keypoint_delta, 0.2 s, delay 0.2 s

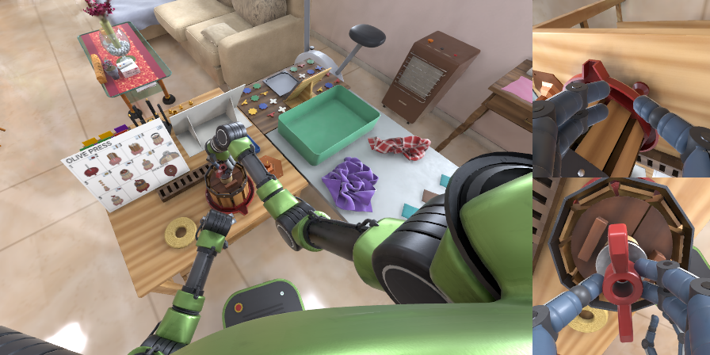R -175 747 493, 0 100 0, 94 0 -33, 25, tips 0 -22 144, 12 20 146, -12 21 146. L -162 867 305, 21 86 47, -85 40 -34, 21, tips 0 20 145, 12 -19 147, -12 -19 147. Base. Camera 1757, 0 86 51, 100 0 0

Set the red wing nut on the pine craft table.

R501484499513500496485500506t500514495i500490497m500488496 L500500500496502498504498501t500500500i500500500m500500500 B500500500
